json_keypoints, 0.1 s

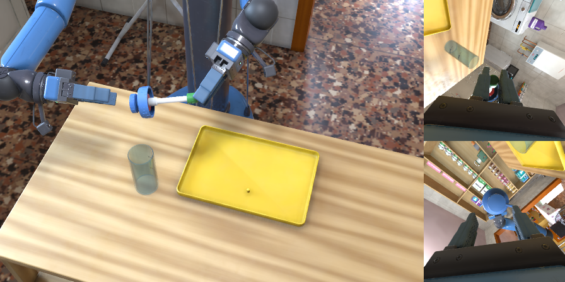R 583 38 260, -25 96 -9, -55 -21 -81, 66. L 519 234 267, 84 -30 -46, 50 7 86, 20. Camera 1197 513 1097, -56 -21 -80, -35 94 0
{"right": {"points": [613.1, -77.8, 270.3, 606.7, 47.1, 294.8, 559.5, 28.7, 225.3]}, "left": {"points": [418.4, 269.5, 321.9, 528.7, 235.0, 283.9, 508.5, 232.0, 249.2]}}

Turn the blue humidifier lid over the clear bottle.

{"right": {"points": [625.6, -71.2, 273.1, 611.6, 51.4, 305.3, 563.1, 33.7, 236.5]}, "left": {"points": [418.8, 266.6, 321.3, 525.2, 227.2, 281.2, 515.7, 224.1, 263.9]}}
